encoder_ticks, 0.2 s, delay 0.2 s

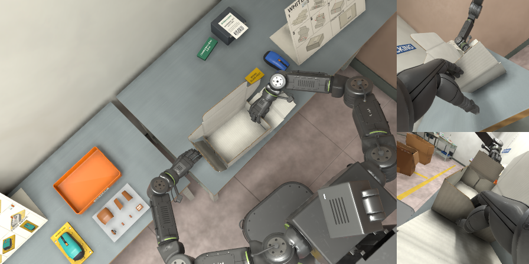R joints 60 41 -80 77 123 -63 -71, 480 -116 24, -22 20 -96, 0 98 20, 0, tips 14 35 103, 18 46 104, 3 46 104, -10 42 102, -22 51 92. L joints 62 64 -77 88 142 -55 -86, 497 227 114, 7 -41 -91, -14 90 -42, 75, tips 13 5 105, 18 -84 105, 3 -83 106, -11 -84 102, -23 -83 88. Torso joints 715. Base. Camera 214 311 1540, 25 -12 -96, -63 -77 -7
2729,2516,1137,2924,3444,1336,1243,0,14,35,103,18,46,104,3,46,104,-10,42,102,-22,51,92,2750,2780,1172,3050,3669,1419,1064,75,13,5,105,18,-84,105,3,-83,106,-11,-84,102,-23,-83,88,715,0,0,2048

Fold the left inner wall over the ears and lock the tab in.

2726,2507,1135,2907,3450,1325,1242,0,15,46,98,17,36,101,3,40,101,-10,42,101,-22,52,92,2690,2650,1240,3002,3710,1404,1018,64,13,-7,107,18,-77,107,3,-81,106,-11,-80,102,-23,-80,90,714,0,0,2048
